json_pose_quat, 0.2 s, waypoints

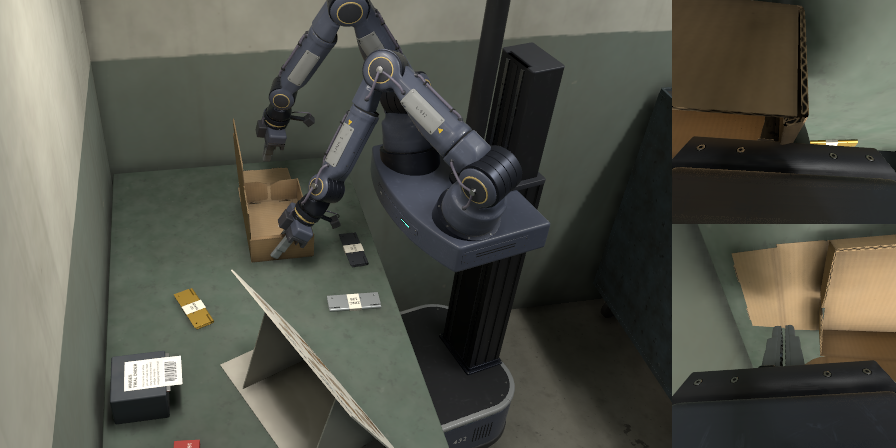R 396 -341 123, 14 -22 -97, 21 96 -19, 3. L 475 -60 27, 55 -12 -83, 22 98 0, 9. Base. Camera 977 1318 1307, -34 -70 -63, -91 41 4
{"right": {"position": [0.396, -0.341, 0.123], "rotation": [0.081, 0.097, 0.987, -0.102], "gripper": 0.003}, "left": {"position": [0.475, -0.060, 0.027], "rotation": [0.290, 0.105, 0.951, -0.033], "gripper": 0.009}, "base": [0.000, 0.000, 0.000]}

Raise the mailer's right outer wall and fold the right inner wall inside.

{"right": {"position": [0.389, -0.385, 0.119], "rotation": [0.016, 0.096, 0.987, -0.131], "gripper": 0.000}, "left": {"position": [0.476, -0.059, 0.021], "rotation": [0.303, 0.103, 0.947, -0.033], "gripper": 0.000}}
